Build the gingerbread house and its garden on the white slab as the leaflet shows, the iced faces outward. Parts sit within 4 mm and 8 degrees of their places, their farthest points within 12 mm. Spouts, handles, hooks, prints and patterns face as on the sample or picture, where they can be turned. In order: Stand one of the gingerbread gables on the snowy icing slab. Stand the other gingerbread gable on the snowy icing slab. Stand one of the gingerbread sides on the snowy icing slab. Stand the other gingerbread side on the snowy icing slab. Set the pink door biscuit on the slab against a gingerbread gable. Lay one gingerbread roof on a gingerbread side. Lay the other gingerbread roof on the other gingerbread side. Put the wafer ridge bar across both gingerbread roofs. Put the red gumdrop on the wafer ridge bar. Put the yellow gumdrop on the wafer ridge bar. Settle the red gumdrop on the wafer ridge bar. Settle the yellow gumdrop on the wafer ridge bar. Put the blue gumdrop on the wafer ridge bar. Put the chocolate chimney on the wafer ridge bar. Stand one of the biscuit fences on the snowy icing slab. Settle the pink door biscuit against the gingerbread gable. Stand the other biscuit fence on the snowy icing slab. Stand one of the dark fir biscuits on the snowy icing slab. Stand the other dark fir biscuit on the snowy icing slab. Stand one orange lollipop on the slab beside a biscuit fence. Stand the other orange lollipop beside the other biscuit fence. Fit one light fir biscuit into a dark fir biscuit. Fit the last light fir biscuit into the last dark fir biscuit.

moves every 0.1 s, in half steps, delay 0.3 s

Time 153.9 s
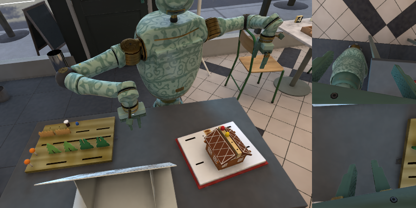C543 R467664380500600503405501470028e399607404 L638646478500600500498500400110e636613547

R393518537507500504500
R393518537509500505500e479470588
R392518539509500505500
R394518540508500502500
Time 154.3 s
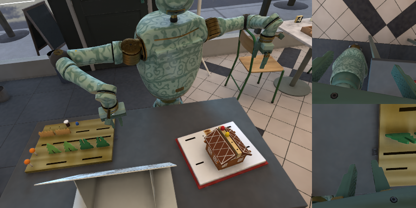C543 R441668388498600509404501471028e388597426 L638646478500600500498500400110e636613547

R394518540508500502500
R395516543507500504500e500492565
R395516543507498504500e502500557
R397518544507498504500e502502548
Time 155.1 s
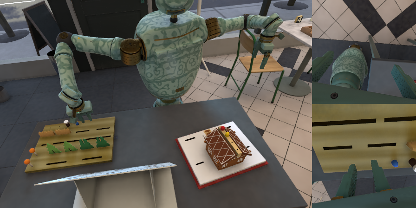C543 R398676405495598519405501470028e386590457 L638646478500600500498500400110e636613547

R443534524504500502500e497520505
R472536510e496522494
R493524501
hold
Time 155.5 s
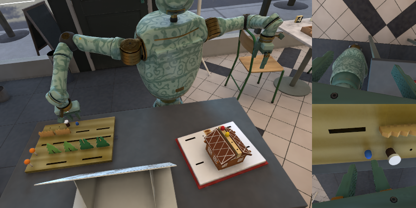C543 R376682414493597525404501471028e386592463 L638646478500600500498500400110e636613547

hold
hold
hold
R501500498502500501500
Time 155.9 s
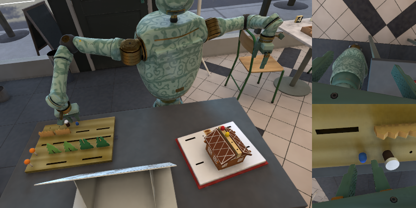C543 R374686415493597525404501471028e385595462 L638646478500600500498500400110e636613547

R501506498
R500518500
R500528500
R500534500
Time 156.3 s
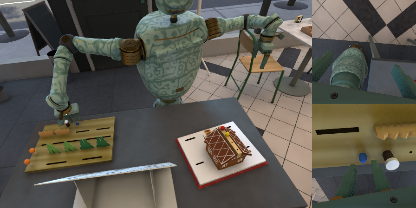C543 R374686415493596526404501470028e385595462 L638646478500600500498500400110e636613547

R501526498
hold
hold
R499500502500500500485
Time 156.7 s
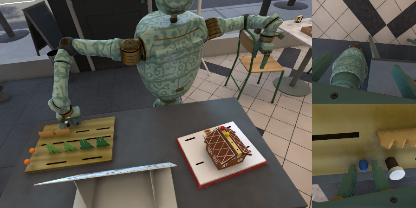C543 R374692415493596526404501471028e385597459 L638646478500600500498500400110e636613547

Re500504504
R500500500
hold
hold
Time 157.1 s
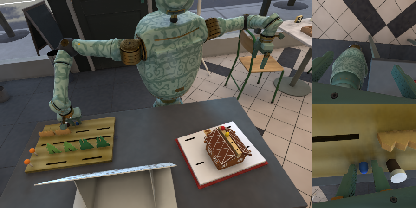C543 R374693415493596526404501471028e385597459 L638646478500600500498500400110e636613547

hold
hold
hold
R500484500
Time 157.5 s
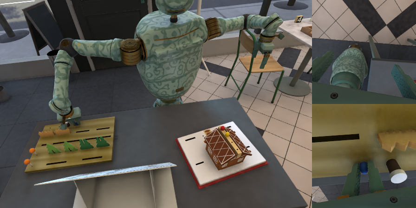C543 R374693415493596526404501471015e385598459 L638646478500600500498500400110e636613547

R500466500
R504452500498498499500e505480521
R513446496498494499500e505480521
R539458482497482496500
R566474468496470491500
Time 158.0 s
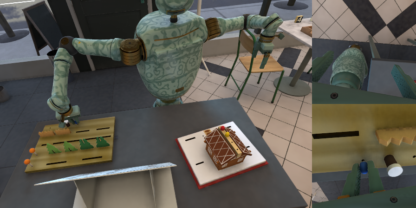C543 R374688415493596526404501470015e385596460 L638646478500600500498500400110e636613547

R580484462494466490500
R583486461494464490500e497508489
R583486461492464489500
R580484462492464489500
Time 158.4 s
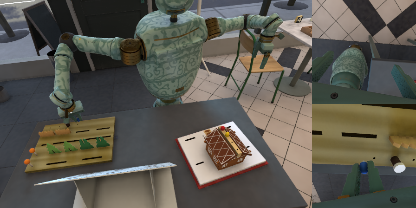C543 R382681411493597522409503458015e386592462 L638646478500600500498500400110e636613547

R582484463493464492500
R584486462493464492500e495514466
R583486461493464492500e496520460
R582484463493462492500e498516452
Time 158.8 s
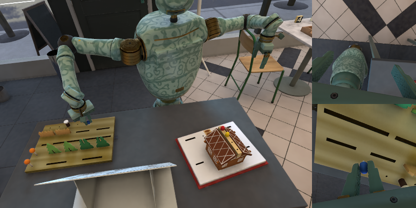C543 R402677402495599514426506433015e385594458 L638646478500600500498500400110e636613547

R583484466492462494500e500514448
R584484464492464494500e503514441
R583486466494464495500e507516434
R584484467494462495500e511516429
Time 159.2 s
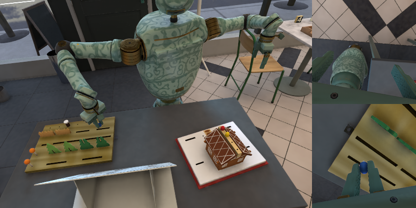C543 R420674394497600508448505415015e384597449 L638646478500600500498500400110e636613547

R584484469495462497500e513516426
R585484470496462498500
R585484470497462496500
R583484470497464496500
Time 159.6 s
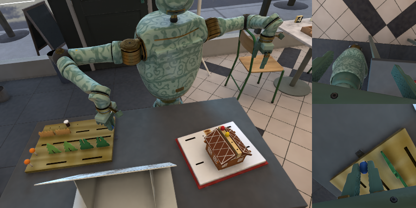C543 R438671387499600502474502404015e386600435 L638646478500600500498500400110e636613547

R583484473498464499500
R583484473498462499500
R585484474498462499500
R584484476500462500500
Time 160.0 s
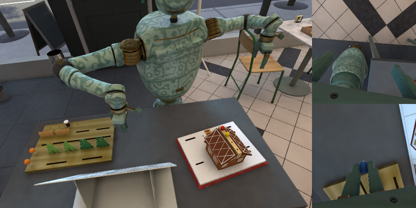C543 R456667380500600500502500400015e392604417 L638646478500600500498500400110e636613547

R584484476500462500500
R584484476498462499500e570506435
R585484478498462499500e571500440
R584484480498462499500
